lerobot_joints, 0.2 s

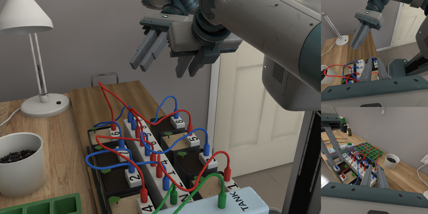R joints 97 23 -81 130 -129 61 65, 528 136 259, 49 71 -50, 82 -57 0, 19. L joints 114 77 -86 132 -52 64 -22, 421 218 270, 14 -69 -71, -98 -20 0, 19. Torso joints 692. Base. Camera 499 879 520, -3 -89 -46, -100 3 -1
{"right_j1.pos": 97.4, "right_j2.pos": 23.1, "right_j3.pos": -80.9, "right_j4.pos": 130.4, "right_j5.pos": -129.2, "right_j6.pos": 61.1, "right_j7.pos": 65.0, "right_grip.pos": 14, "left_j1.pos": 113.8, "left_j2.pos": 77.2, "left_j3.pos": -86.4, "left_j4.pos": 131.9, "left_j5.pos": -51.8, "left_j6.pos": 63.7, "left_j7.pos": -21.8, "left_grip.pos": 14, "t1.pos": 692.2, "forward.pos": 0.0, "left.pos": 0.0, "turn_left.pos": 0.0}

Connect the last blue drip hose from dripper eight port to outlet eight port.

{"done": true}
